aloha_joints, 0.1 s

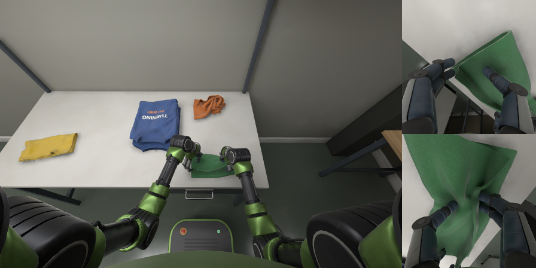R joints -10 -8 100 11 -56 161, 458 -142 826, -4 -3 -100, -90 -43 5, 38, tips 0 -29 145, 12 25 147, -12 26 146. L joints -19 3 92 20 -71 157, 452 42 842, -26 1 -97, 70 -68 -19, 50, tips 0 34 145, 12 -33 146, -12 -33 147. Torso joints 713. Base. Head 0 57. Camera 102 0 1705, 54 0 -84, 0 -100 0
[-0.335, 0.047, 1.603, 0.351, -1.247, 2.740, 0.40, 0.000, 0.034, 0.145, 0.012, -0.033, 0.146, -0.012, -0.033, 0.147, -0.167, -0.145, 1.751, 0.197, -0.983, 2.804, 0.30, 0.000, -0.029, 0.145, 0.012, 0.025, 0.147, -0.012, 0.026, 0.146, 0.713, 0.000, 0.000, 0.000, 0.001, 1.000]

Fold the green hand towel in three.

[-0.335, 0.047, 1.603, 0.351, -1.248, 2.740, 0.40, 0.000, 0.034, 0.145, 0.012, -0.034, 0.147, -0.012, -0.033, 0.147, -0.167, -0.150, 1.755, 0.196, -0.987, 2.804, 0.30, 0.000, -0.029, 0.146, 0.012, 0.025, 0.147, -0.012, 0.025, 0.146, 0.713, 0.000, 0.000, 0.000, 0.000, 1.000]
